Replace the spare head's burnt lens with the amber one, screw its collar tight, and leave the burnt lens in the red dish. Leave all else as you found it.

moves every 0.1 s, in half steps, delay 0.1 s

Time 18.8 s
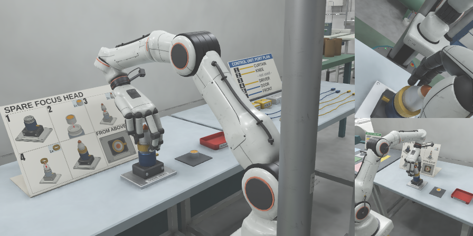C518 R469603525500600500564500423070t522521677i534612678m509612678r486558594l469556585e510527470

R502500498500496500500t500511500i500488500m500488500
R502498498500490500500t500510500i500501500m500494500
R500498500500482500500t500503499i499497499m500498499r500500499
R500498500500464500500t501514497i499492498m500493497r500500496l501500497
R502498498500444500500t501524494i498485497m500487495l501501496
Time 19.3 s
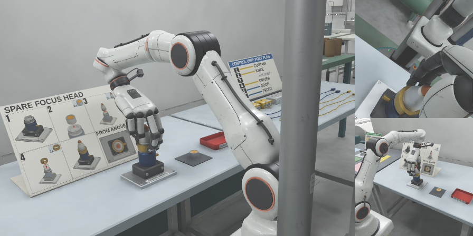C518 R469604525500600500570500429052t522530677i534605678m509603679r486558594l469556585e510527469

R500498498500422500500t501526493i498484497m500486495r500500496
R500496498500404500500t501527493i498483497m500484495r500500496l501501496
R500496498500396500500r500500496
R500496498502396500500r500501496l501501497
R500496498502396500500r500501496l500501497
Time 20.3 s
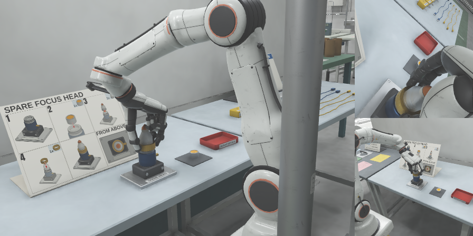C518 R470604525501600499558500581049t520532676i534603678m508602678r486559581l469559574e532506437

R499498496501412504500t505528493r499502499
R499498496499420504500
R499498496501432504500
R499498496501440504500
R499498496500450502500
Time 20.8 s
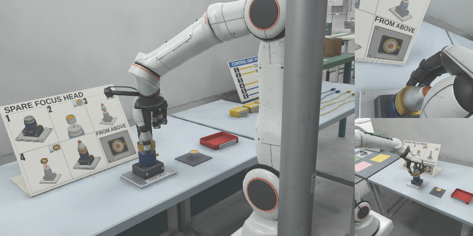C518 R470604525501600500482500598049t520531676i534602678m508602678r485561580l469560572e548504425

R498498498500456502500
R498498498500462502500
R498498498500466502500
R498498498498466502500
R498498498498466502500
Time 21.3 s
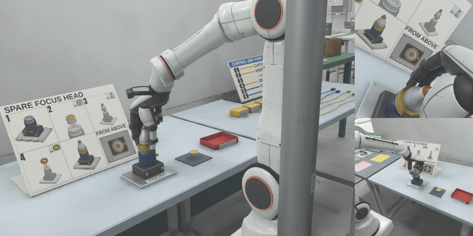C518 R470604525501600501444500583049t520531676i534602678m508602678r485561580l469560572e550504423

R498500498498466502500
R498500498498464502500
R500500498498460502500
R500500498498456502500
R498500498498452502500
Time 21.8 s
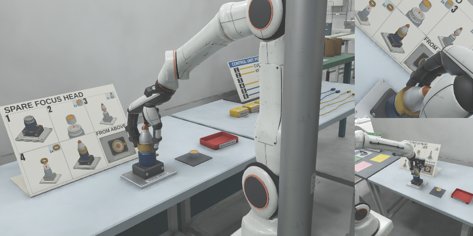C518 R470603526501600501419500559049t521531676i534602678m508601678r485561580l469560572e548504426

R498500498498448502500
R500500498498440502500
R500500498496430499500
R498500498496420499500
R498500498498416500500
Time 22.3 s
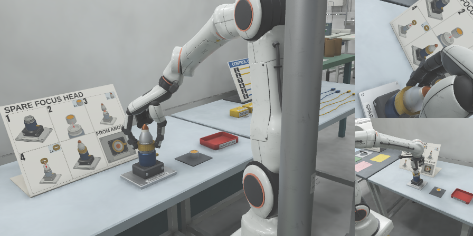C518 R470603526500600501400500508050t521531676i534602678m508601678r485561580l469560572e543505439

R500500498498412500500t504529493i498486497m500487496r500501499
R500500498496408499500
R500500500497416497500
R498500500497434497500
R500500498497456497500
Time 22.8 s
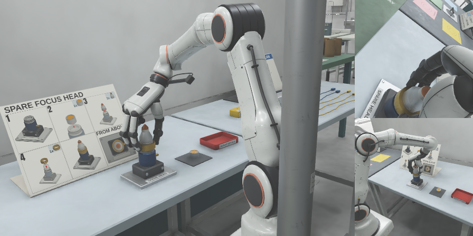C518 R469603526499600501425500433050t523530677i534602678m508600678r486561579l469560572e533513460

R500500498
R500500498498496498500
hold
hold
Rt500515497i499493498m500494498
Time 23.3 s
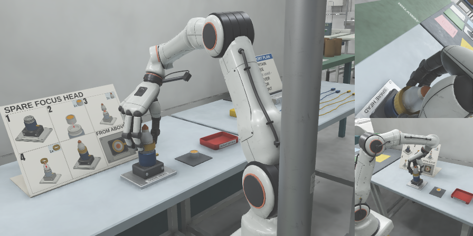C518 R469603526499600500440499420050t523530677i534602678m508600678r486561579l469560572e529516465

R502498498500502498500t500499500i500499500m500499500
R502498498500508500500i500501500m500501500
R502498498500514500500t500499500i500502500m500502500
R502500498500532500500t500499500i500502500m500502500
R502500498502550500500t501498500i500503500m500502500
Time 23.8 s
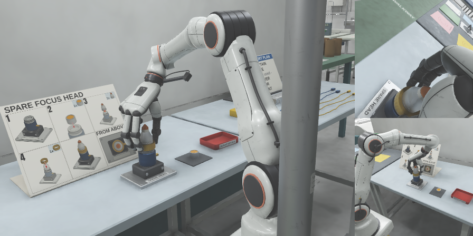C518 R469603526500600499434500425055t523527677i534604678m508602678r486561579l469560572e530516464

R505496497502570500500t500493500i500508500m500509500r500498505l501498505
R505496497502586500500t499492500l500498504
R503496497504592501500t498496500m501506500r500497509l501497508
R503496497503590503500r500499506l500499505
R503496497505582503500r500500505l500500504
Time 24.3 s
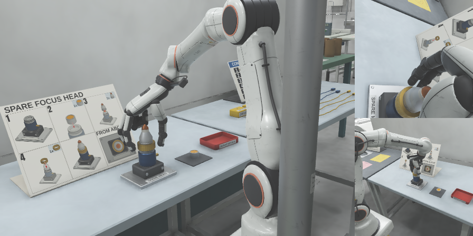C518 R469603525501600498401501488071t522520677i534612678m509611678r486558588l469556579e539508448

R502498498506576501500r500500503l501500502
R500496498506566501500r500500503l501500502
R502496498504560501500l501500502
R503496497504552499500r500499502l500500502
R500498498504546499500
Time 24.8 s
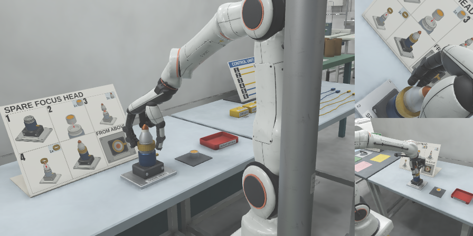C518 R470603525500600498414501551070t521520677i534612678m509612678r486558592l470556583e546504430

R500498498504542501500l501499501
R500496500502538500500l501499501
R498496498502534498500
R498498500502534498500
R500498500502534498500
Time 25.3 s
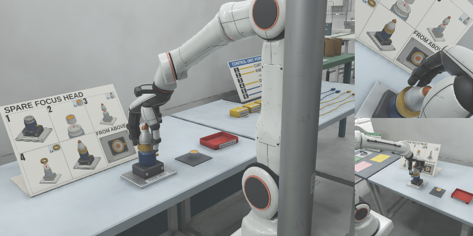C518 R470603525500600499439501579070t521520677i534612678m509612678r486557594l470555585e550504423

R500498500502534498500
R498498498502536498500
R498498498500542498500
R500498500500550498500
R500498502502558498500
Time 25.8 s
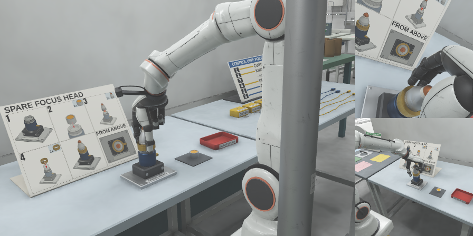C518 R469603525500600499472501596070t521520677i534612678m509612678r486557594l470555585e550504423

R500498502502572498500
R498498502500586498500
R498498502500594498500
R498500502501596496500
R500500502499600496500
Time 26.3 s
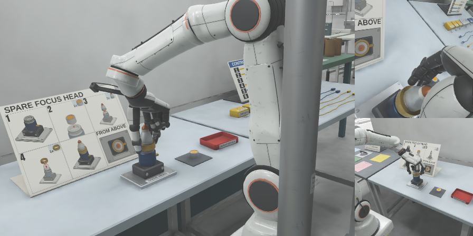C518 R469603525498600500546501589070t521520677i534612678m509612678r486557594l470555585e539504432

R500500502498602498500
R500500502498604498500
R500502502498606498500
R502502502497606497500
R502502502496604499500
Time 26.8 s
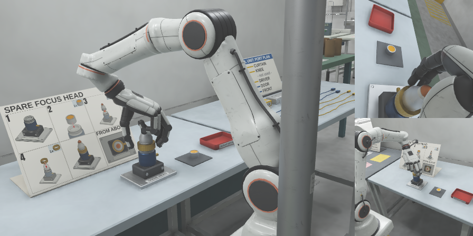C518 R469603525499600501599501511070t521520677i534612678m509612678r486557594l470555585e517514450

R503502503498604500500
R504502501498602500500
R504500501498584502500
R502500500498560502500
R502500500500534502500
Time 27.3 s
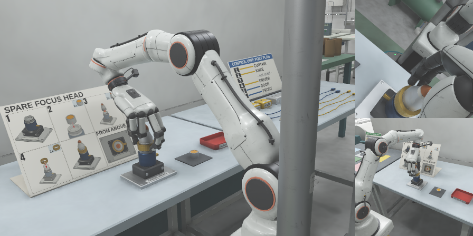C518 R469603525500600500572500430070t521520677i534612678m509612678r486557594l470555585e509526468

hold
hold
hold
R502498498t500505500i500495500m500495500
Rt500511500i500489500m500489500
R502498498500498500500t500512500i500488500m500488500
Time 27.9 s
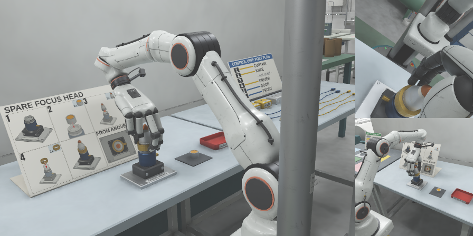C518 R469603526500600500565500424068t521521677i534611678m509610678r486557594l470555585e510527470

R502498498500496500500t500511500i500488500m500489500
R502498500500490500500t500502499i499497499m500497499
R500498500500482500500t501513497i499493498m499493497r500501497l500501497
R500500500500464500500t502525494i498488497m499488495r500500496l501500496
R500498500500446500500t502527493i498485497m499486495r500500496l501501496
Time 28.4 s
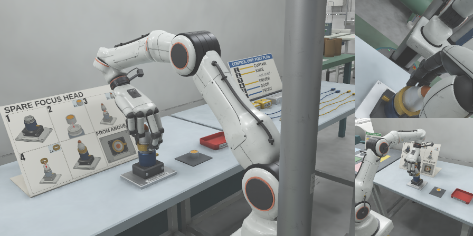C518 R469603525500600499570500429052t522530677i534604678m509603678r486557593l470556584e510527469

R500496500502422500500t501528493i498483496m500485495r500500496l501501496
R500496498502404500500r500500496
R500496498502394500500r500501496l500501497
R500496500500394500500r500501496l500501497
R498496500502392500500
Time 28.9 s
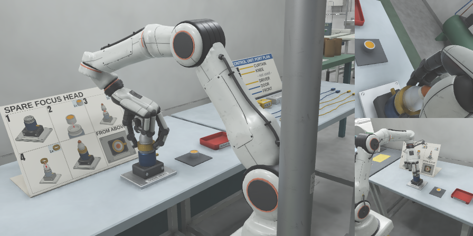C518 R469604525499600499600501495050t521531676i533603678m509602678r486557586l470557578e513518456

R498496498502392500500i499484497r500501496l500501497
R498496498502396500500
R498496498502398502500
R498496498502400502500r499502498l500501498
R498496498502402502500
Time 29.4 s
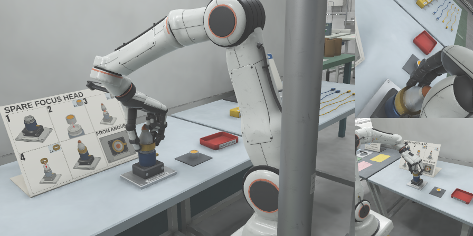C518 R470603525501600499559501580050t520531676i534603678m509603678r486559581l469559574e532506437

R499496496501410504500
R499498496501420504500
R499498496501430504500t505527494r500501499
R499498496501440504500
R499498496499450504500
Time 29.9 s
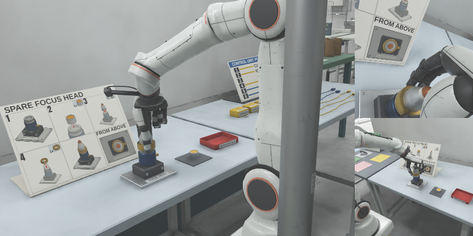C518 R470603525501600499483501598050t520531676i534603678m509603678r486560580l469560572e548504425

R498498498500456502500
R498498498500460502500
R499498496500464502500
R499498496500466502500
R499498496500466502500
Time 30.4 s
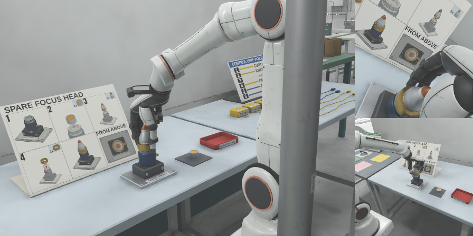C518 R470603525501600500444500583050t520531676i534603678m509602678r486561579l469560572e550504423

R500498498498466502500
R498498498498464502500
R499498496498460502500
R501500496498456502500
R501500496498450502500
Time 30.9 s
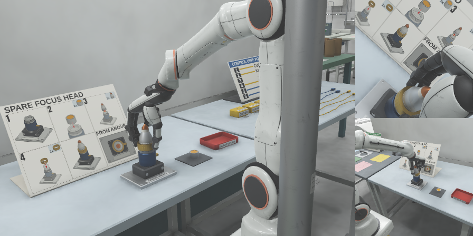C518 R470603526501600500420500559050t521531676i534602678m509602678r486561579l469560572e548504426

R501498496500444502500
R501500496498438502500
R500500498498432500500
R500500498496424499500
R500500498496416499500
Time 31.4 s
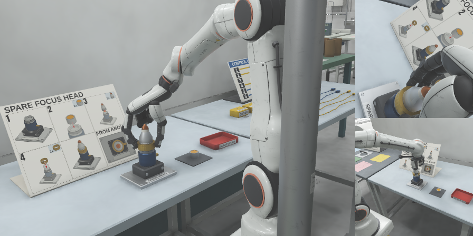C518 R470603526500600501400500508050t521531676i534602678m509602678r486561579l469560572e543505438

R500500498496412499500
R500500498496408499500t504529493m500486496
R500498498496418499500
R500498498497434497500
R500500498497456497500
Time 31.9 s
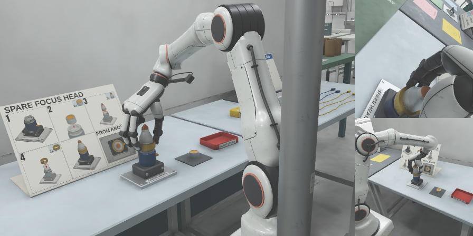C518 R469603526499600501426500433050t522530677i534602678m509602678r486561579l469560572e533513460

hold
hold
hold
R502498498t501515497i499492498m500493498
R502496498t501500500i500500501m500499500
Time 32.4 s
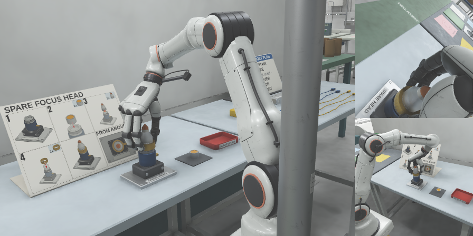C518 R469603526500600500440500420050t522530677i534602678m509601678r486561579l469560572e529516465

R502496498500506500500t500499500i500501500m500501500
R502496498500516500500t500499500i500501500m500502500
R502496498502532500500t500499500i500502500m500502500
R503496497502550500500t501498500i500503500m500502500
R503496497502570500500t500492500i500508500m500508500r500498505l501498505
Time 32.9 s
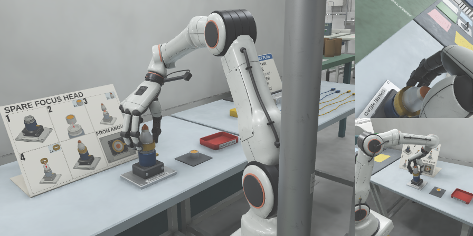C518 R469603526500600499430500428056t521527677i534605678m509604678r486561579l469560572e531515463

R502498498502586500500t500493500l500498504
R503498497503592503500r500496506l501497508
R503496497503590503500t500499500r500498507l500499505
R505496497504584501500r500499506l500500504
R503496497506576501500r500501505l501500502
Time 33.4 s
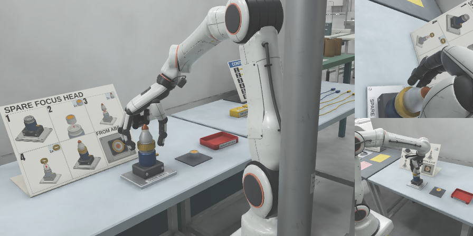C518 R470603525501600498400501497071t522520677i534612678m509612678r486557587l469556580e541506443

R501496496506566501500r500500503l501500502
R500496498506558501500r500500503l501500502
R500496498504552501500l500500502
R500496498504546501500l500499502
R500498500504542501500
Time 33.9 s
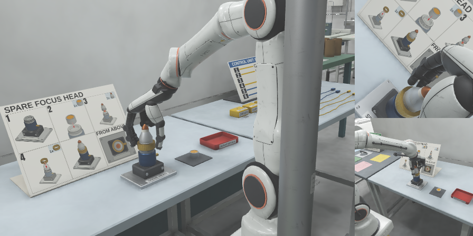C518 R470603525500600498416501554071t521520677i534612678m509612678r486557593l470556583e547504427

R498498500502538498500
R498498498502536498500l501500500
R498496498502534500500
R498496498502534500500
R498498500502534498500
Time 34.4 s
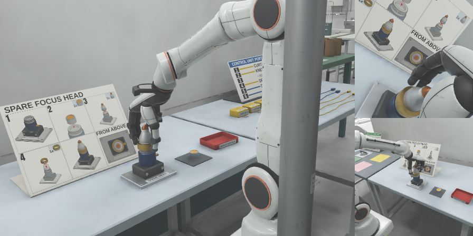C518 R470603525500600499441501581071t521520677i534612678m509612678r486557594l470556584e550504423

R498500500502538498500
R500498500500542498500
R500498500500550498500
R498498500502558498500
R498498500502572498500
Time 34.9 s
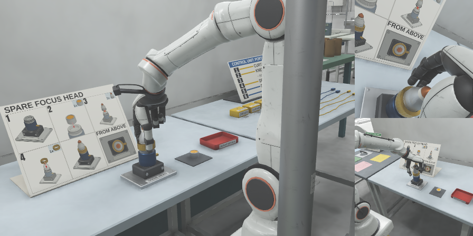C518 R470602525500600499477501597071t521520677i534612678m509612678r486557594l470556584e549504424

R498498502500586498500
R497500503500594498500
R498500502500598498500
R498500502499600496500
R500502502499602496500
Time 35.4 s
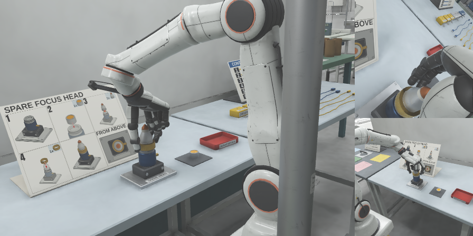C518 R469602525498600501554500584071t521520677i534612678m509612678r486557594l470556584e535505435

R500504502498604498500
R502502500498604500500
R502502500496606499500
R502502502496606499500
R502502502498606500500
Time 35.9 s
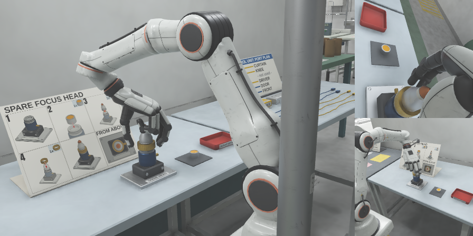C518 R469602525500600501600500502071t521520677i534612678m509612678r486557594l470556584e514517454

R504502501498602500500
R502502500498584502500
R502502500498562502500
R502500498498532502500
R502498498
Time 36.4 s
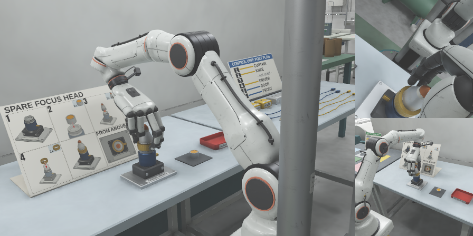C518 R469602526501600500568500427071t521520677i534612678m509612678r486557594l470556584e510527469

hold
hold
Rt500505500i499494500m500494500
Rt500511500i499489500m500489500
R502500498502498500500t500512500i500487500m500487500
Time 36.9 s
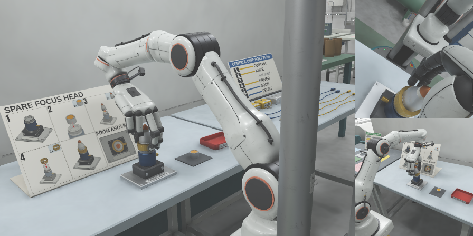C518 R469602526500600500565499424065t522523677i534609678m509609678r486557594l470556584e510527470

R502500498502496500500t500511500i500488500m500489500
R502498500500490502500t500500499i500497499m500498499
R500498502500482502500t500511497i499494498m500495497r500500497l500500498
R500498502500464500500t501522495i498489497m499489496r500500496l500500496
R500498500502446500500t502527494i498485497m499486496r500500496l501501496
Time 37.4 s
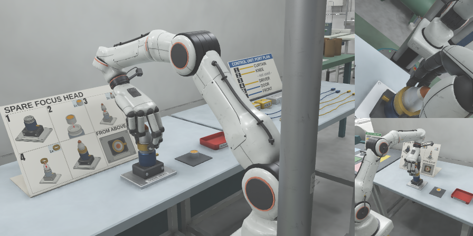C518 R469603525499600499572500431051t522531676i534603678m509603678r486557592l470556583e510527469

R500496498502422500500m500485495r500500496l501501496
R500496498502402500500t502526493i498483496m500484495r500500496l501501497
R498496498502396500500r500501496l500501497
R498496498502394500500r500501496l500501497
R498496498502392500500t502527494r500501496l500501497
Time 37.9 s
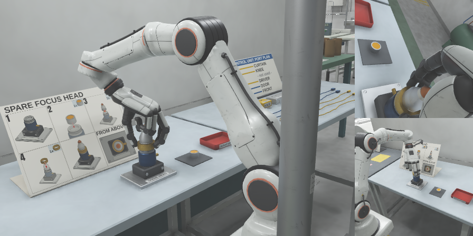C518 R469603525499600499600501505050t521531676i534603678m509602678r486557586l470557577e513518456

R498494498502394500500
R498496498502396500500r499501497l500501497
R498496498502396500500
R499496496502398502500r499502498l500501498
R499496496502404502500
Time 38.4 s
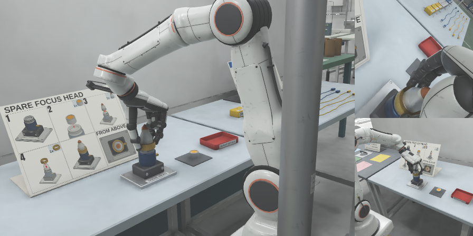C518 R470603525501600499551500586050t520531676i533602678m508602678r486558581l469559573e532506437

R499496496501410504500
R499496496501418504500r500502499
R499496496501430504500
R499496496502440502500
R499498496502450502500
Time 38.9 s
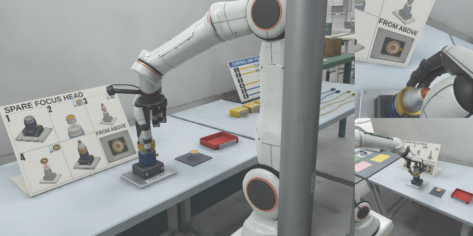C518 R470602525501600499477501597050t520531676i533602678m508602678r486561580l469559572e548504425

R501498496501456504500t505527494
R501496496499460504500
R501496496500464502500
R500498498500466502500
R500498498500466502500
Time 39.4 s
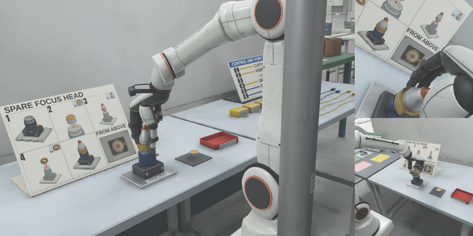C518 R470602525501600500441500581050t521531676i533602678m508602678r486561580l469559572e550504423

R501498496500466502500
R501498496500464502500
R500498498498460502500
R500498498498456502500
R500498498500452502500
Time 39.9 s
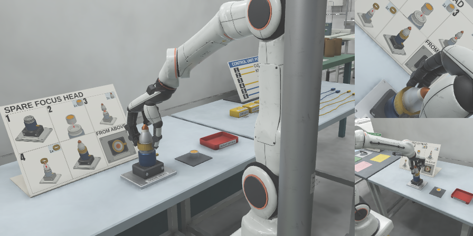C518 R470602526500600500417500555050t521531676i533602678m508602678r486561580l469559572e548504426

R500498498500446502500
R500498498498438502500
R500498498498432500500
R500498498498424500500
R500498498496416499500
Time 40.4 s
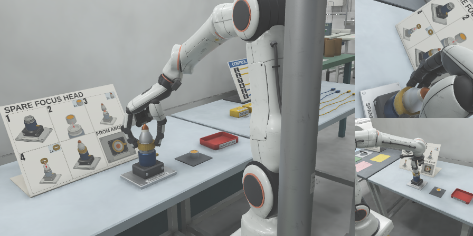C518 R470602526500600501400500501050t521531677i533602678m508601678r486561580l469559572e543505438

R500498500496410499500
R500498500496406499500
R500500500496418499500t503529493i498485497m500487496
R500500500496434499500
R502498500497458497500
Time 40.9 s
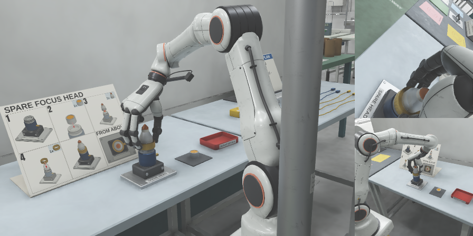C518 R469602526499600501430500429050t522530677i533602678m509601678r486561580l469559572e533513460

R500494500498482498500
R500492498498496498500
R502490498
hold
R502496498
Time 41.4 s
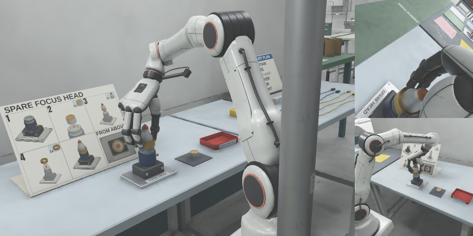C518 R469600526499600500441499420050t522530677i533602678m509601678r486561580l469559572e530516465

hold
Rt501529493
hold
R502492498
R502480498
R500466498
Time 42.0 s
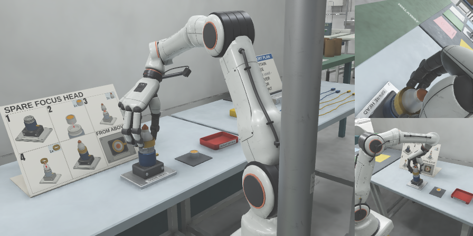C518 R469599526500600500440500420050t522530677i533602678m509601678r486561580l469559572e530516465

R500458500
R500446500
R500430498
R494430488
R487446477500498498500
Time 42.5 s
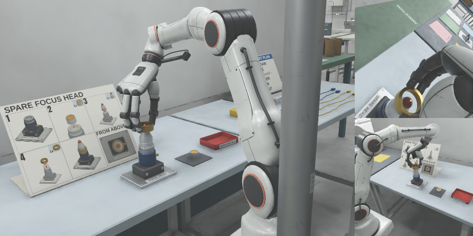C518 R469585526499600500440500420050t522530677i533602678m509601678r486561580l469559572e530515463

R473468457500496498500
R459486437500496500500
R448496421500494500500
R443500415500492500500
R445510416498492500500
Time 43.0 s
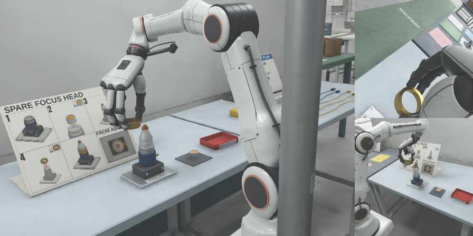C518 R459579510501600501444501417050t522530677i533602678m509601678r486561580l469559572e530512455

R450526423498494502500
R461550438500496502500
R475572457499496504500
R485592474
R496600491
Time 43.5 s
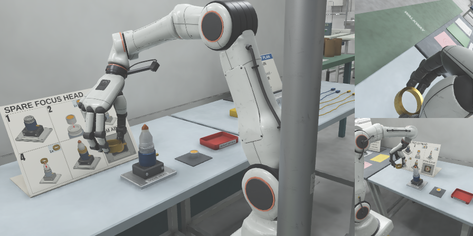C518 R448593494501600500448501414050t522530677i533602678m509601678r486561580l469559572e527510449

R503602497
R504602499
R504596501
R504582501
R504564501
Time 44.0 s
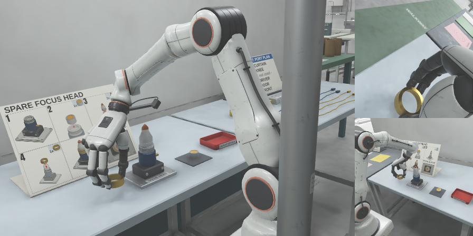C518 R447620493501600499448500414050t521530677i533602678m509601678r486561580l469559572e523513454

R504546499
R504526499
R502508500
hold
R502500500
